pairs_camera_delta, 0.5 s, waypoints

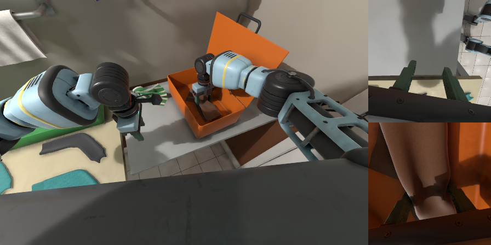R 106 -113 676, 8 64 76, 90 -38 22, 66. L -156 30 443, 0 53 85, 12 84 -53, 50. Base. Head -6 57. Camera 1308, 0 -54 -84

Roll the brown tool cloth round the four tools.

R: position x=+0 y=+0 z=+2 rotation rx=+0.0 ry=-0.1 rz=-0.2 grip=-1 | L: position x=+0 y=+0 z=+1 grip=-1 | base forward=+0 left=+0 turn_left=+0.0
